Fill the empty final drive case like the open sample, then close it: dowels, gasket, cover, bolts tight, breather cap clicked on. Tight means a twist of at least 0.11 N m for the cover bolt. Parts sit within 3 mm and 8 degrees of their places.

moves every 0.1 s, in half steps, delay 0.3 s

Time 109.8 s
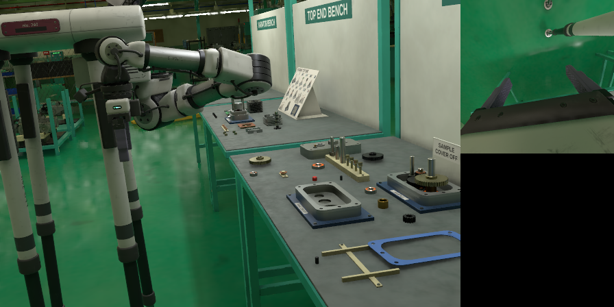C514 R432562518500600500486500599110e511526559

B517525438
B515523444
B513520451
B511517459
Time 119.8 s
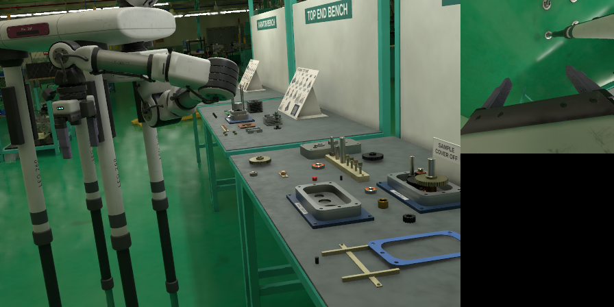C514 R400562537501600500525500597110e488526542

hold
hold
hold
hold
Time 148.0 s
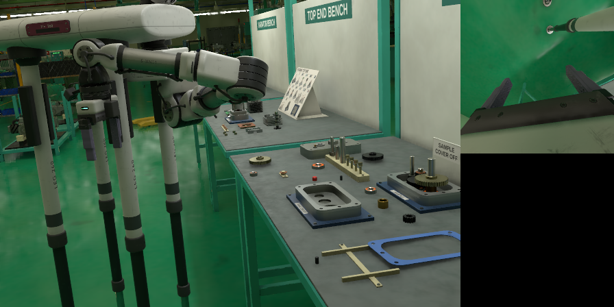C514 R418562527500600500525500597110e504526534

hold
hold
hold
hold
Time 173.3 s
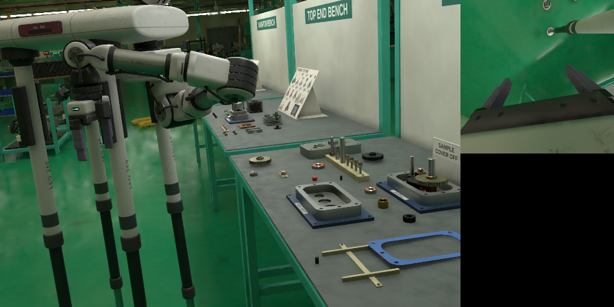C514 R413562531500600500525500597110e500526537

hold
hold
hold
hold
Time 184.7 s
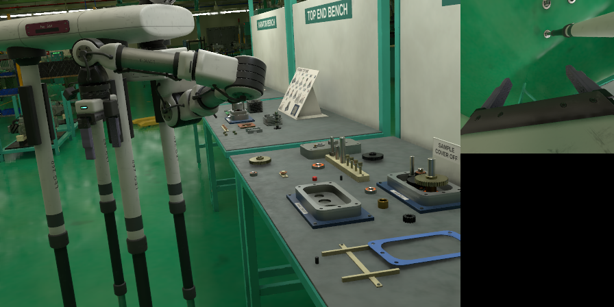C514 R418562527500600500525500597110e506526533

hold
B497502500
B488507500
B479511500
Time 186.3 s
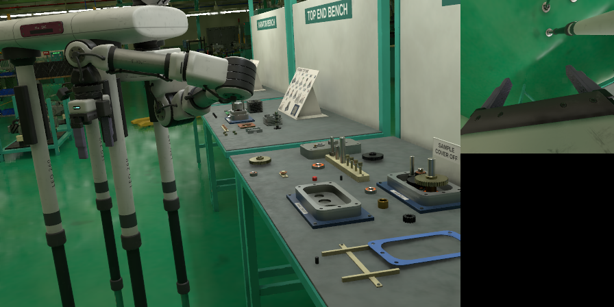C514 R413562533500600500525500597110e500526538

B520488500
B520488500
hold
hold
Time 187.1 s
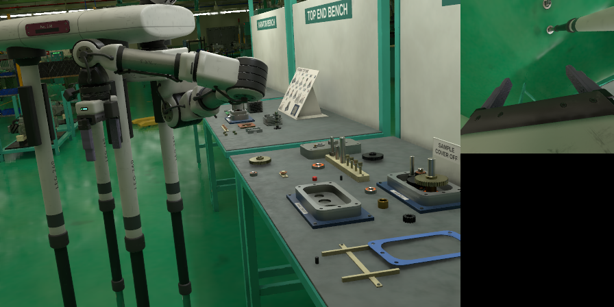C514 R418562527500600500525500597110e505526532

hold
hold
hold
B496502500
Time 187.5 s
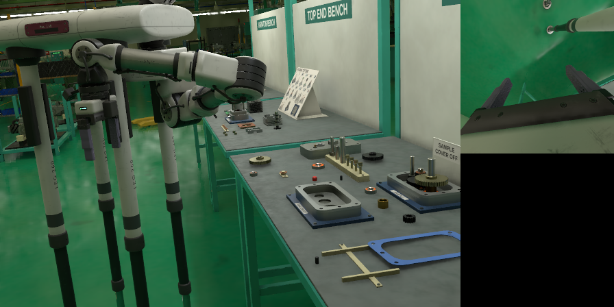C514 R418562527500600500525500597110e505526532

B487505500
B479509500
B480508500
B489504500
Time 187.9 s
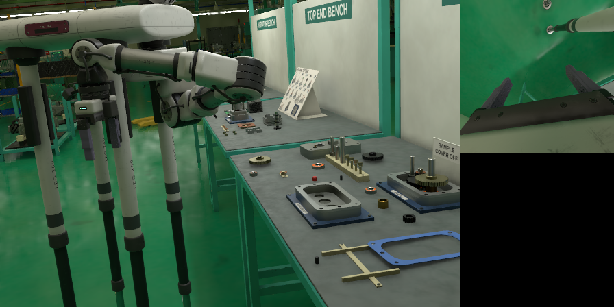C514 R417562528500600500525500597110e503526534

hold
hold
hold
hold
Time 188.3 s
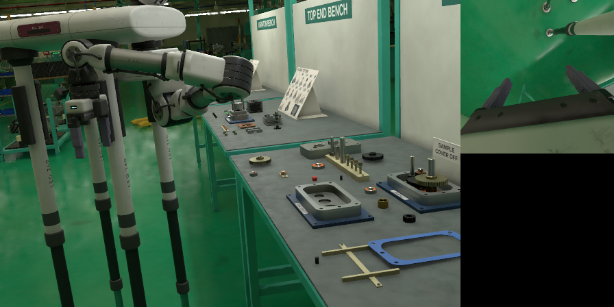C514 R411562533501600500525500597110e499526538

hold
hold
hold
hold
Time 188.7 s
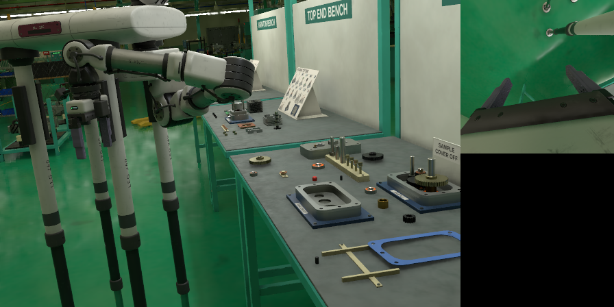C514 R412562532500600500525500597110e499526537

B504498500
B514495500
B521493500
B519493500
hold
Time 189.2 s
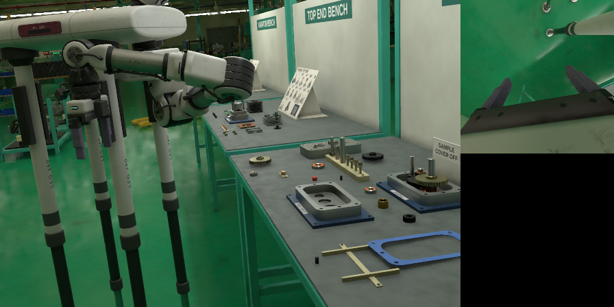C514 R412562532500600500525500597110e499526537

hold
hold
hold
hold
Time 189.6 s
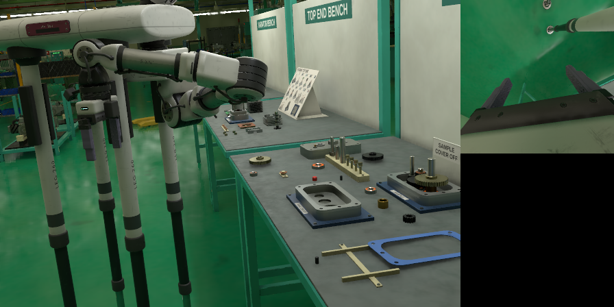C514 R419562527500600500525500597110e506526533

hold
hold
hold
hold
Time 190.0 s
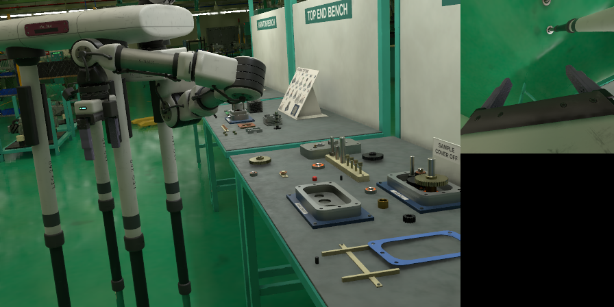C514 R418562527500600500525500597110e505526533

B494501500
B482502500
B471503500
B471503500
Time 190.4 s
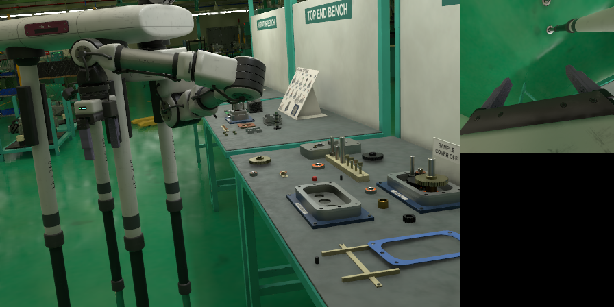C514 R418562527500600500525500597110e505526533

B482502500
hold
hold
hold
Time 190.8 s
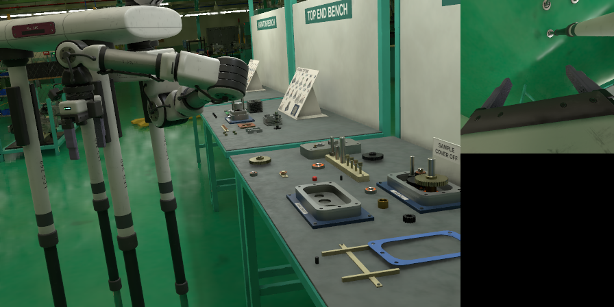C514 R407562532501600500525500597110e496526536

hold
hold
hold
B502499500
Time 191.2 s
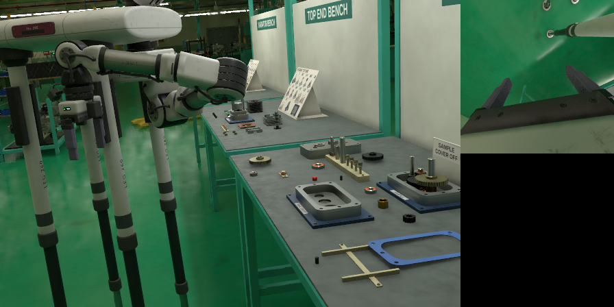C514 R407562531500600500525500597110e495526537

B509494500
B518489500
B522487500
B516491500
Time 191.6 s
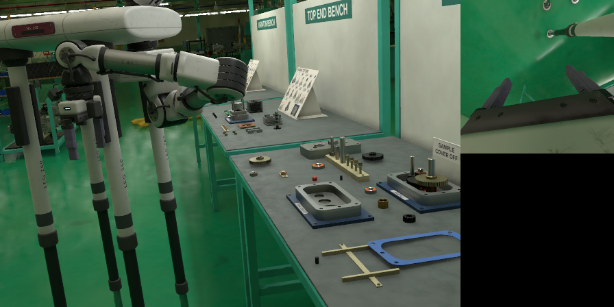C514 R408562531500600500525500597110e495526537

hold
hold
hold
hold
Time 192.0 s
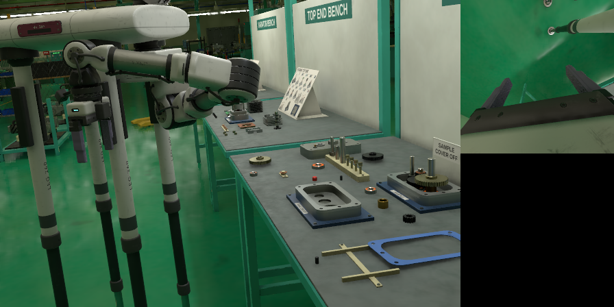C514 R415562524500600500525500597110e501526530

hold
hold
hold
B496502500
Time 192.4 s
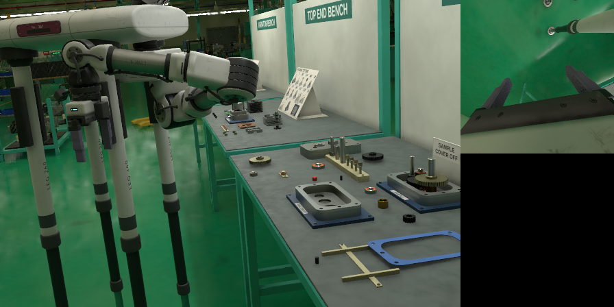C514 R414562525500600500525500597110e501526531

B486506500
B479509500
B480509500
hold
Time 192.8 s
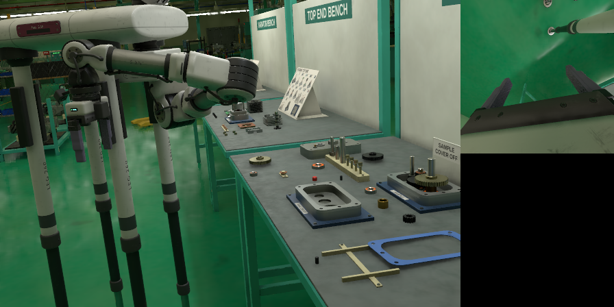C514 R412562526500600500525500597110e499526532

hold
hold
hold
hold
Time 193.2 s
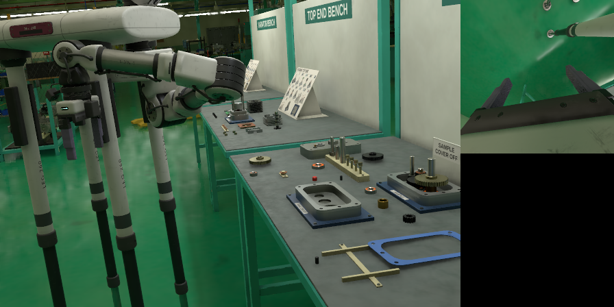C514 R407562531501600500525500597110e494526536

hold
hold
B498501500
B490504500
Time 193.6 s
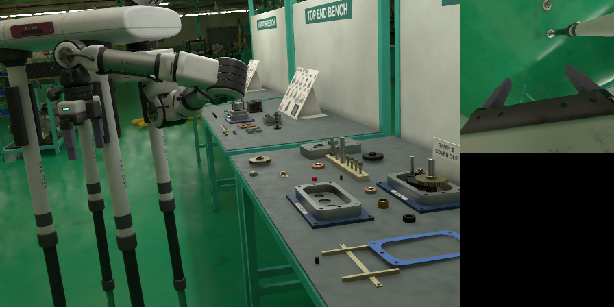C514 R407562530500600500525500597110e495526536

B481509500
B477510500
B484507500
hold
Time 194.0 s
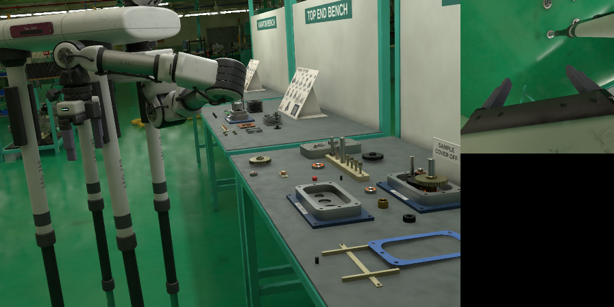C514 R406562532500600500525500597110e493526537

hold
hold
hold
hold
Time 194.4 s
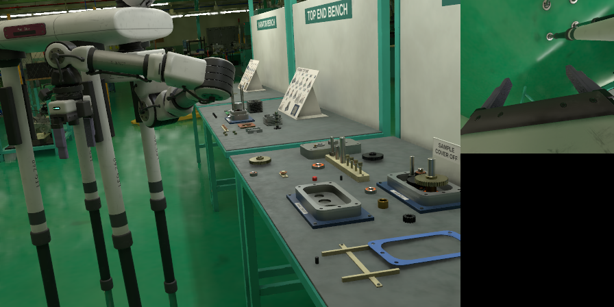C514 R401562536500600500525500597110e488526541

hold
hold
hold
B501500500
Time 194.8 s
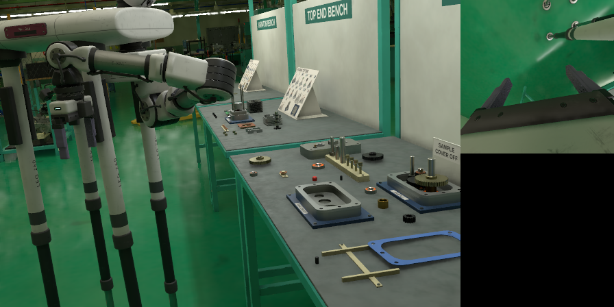C514 R401562536500600500525500597110e488526541

B509498500
B519496500
B524496500
B517497500
hold
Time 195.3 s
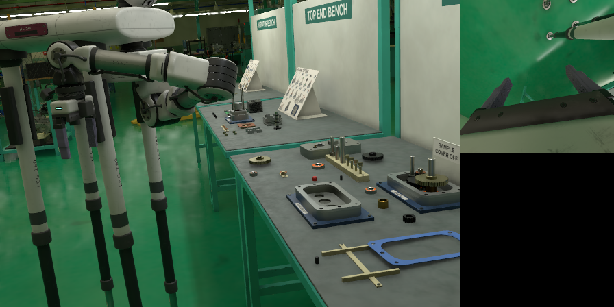C514 R404562534501600500525500597110e491526539

hold
hold
hold
hold
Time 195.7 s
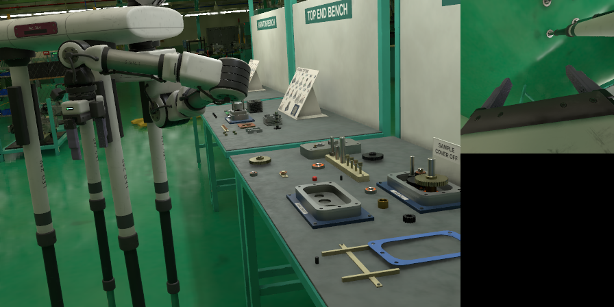C514 R408562532500600500525500597110e496526537

hold
hold
hold
B501499500
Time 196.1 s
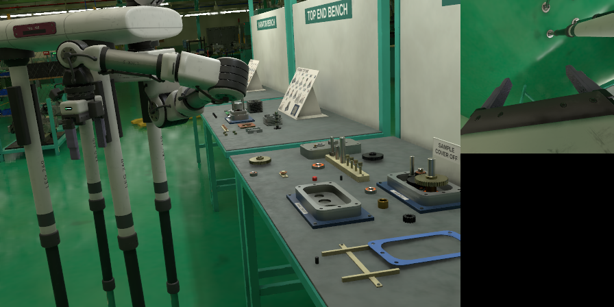C514 R408562532500600500525500597110e495526538

B508495500
B517489500
B520487500
B513491500
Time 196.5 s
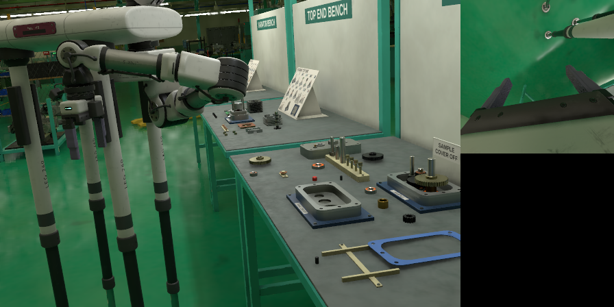C514 R408562532500600500525500597110e495526537

hold
hold
hold
hold
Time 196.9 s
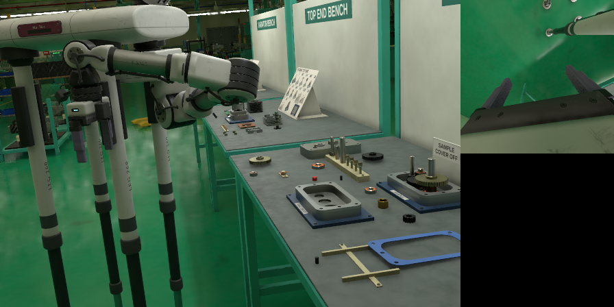C514 R414562525500600500525500597110e501526531

hold
hold
B502499500
B510496500
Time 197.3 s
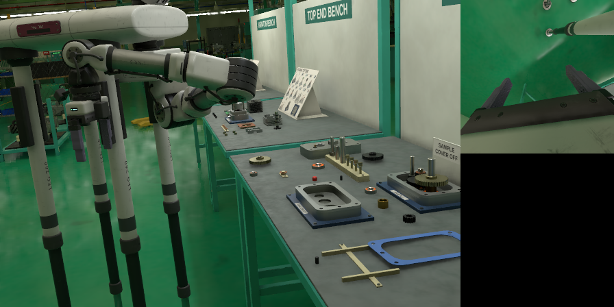C514 R413562526500600500525500597110e500526532

B521491500
B525489500
B517493500
hold
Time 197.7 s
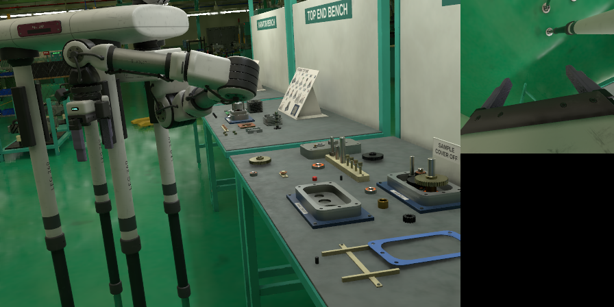C514 R415562525501600500525500597110e502526531

hold
hold
hold
hold
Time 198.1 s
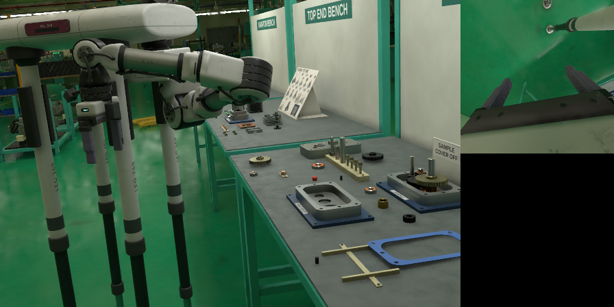C514 R420562521500600500525500597110e508526526

hold
B499501500
B492505500
B482510500
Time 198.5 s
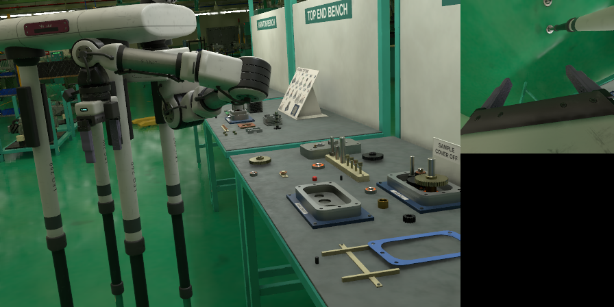C514 R420562521500600500525500597110e508526526

B478513500
B484509500
hold
hold
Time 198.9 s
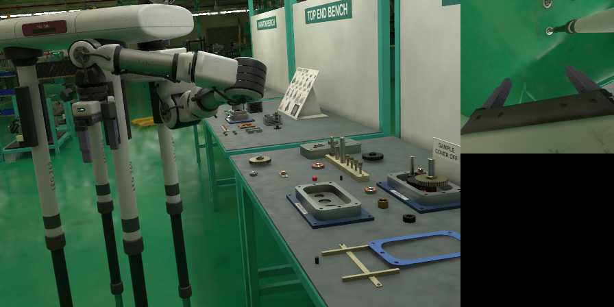C514 R415562526500600500525500597110e503526531

hold
hold
hold
hold
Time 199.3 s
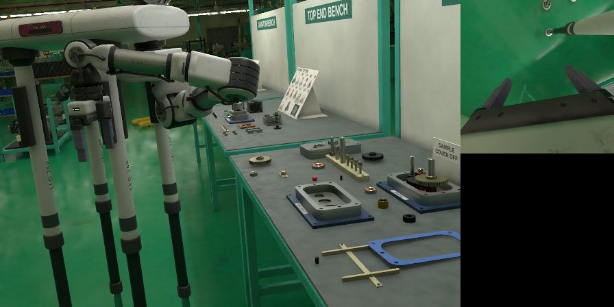C514 R414562526500600500525500597110e502526532

hold
hold
B499501500
B492504500
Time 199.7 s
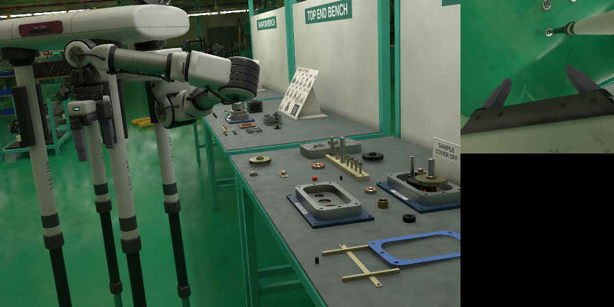C514 R414562527500600500525500597110e502526532

B482509500
B478512500
B485509500
hold
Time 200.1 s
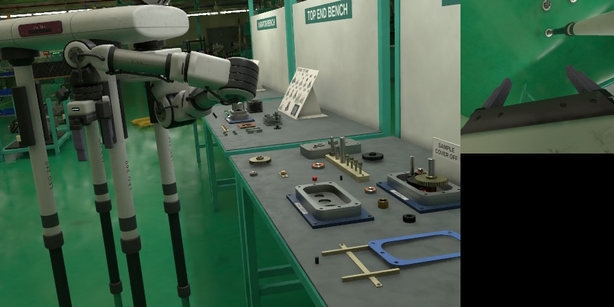C514 R413562528500600500525500597110e501526533

hold
hold
hold
hold
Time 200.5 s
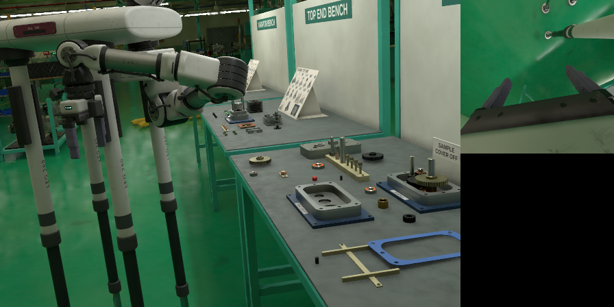C514 R409562532500600500525500597110e495526538

hold
hold
hold
B501499500
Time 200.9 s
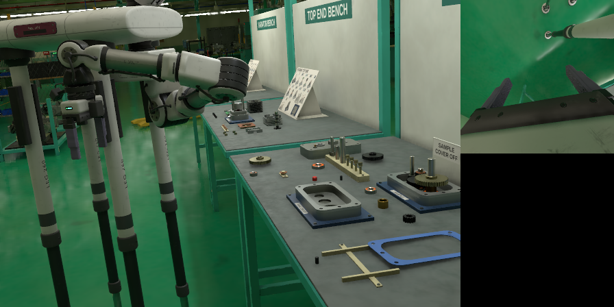C514 R408562532500600500525500597110e496526538

B508495500
B517490500
B521487500
B515491500
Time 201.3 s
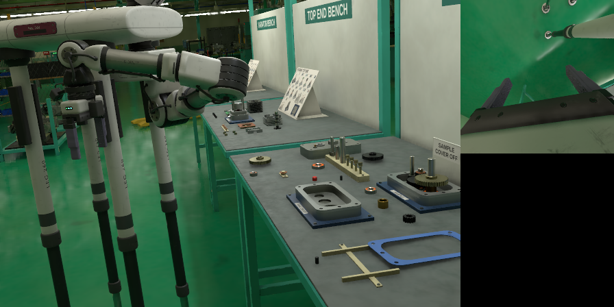C514 R409562532501600500525500597110e497526537

hold
hold
hold
hold
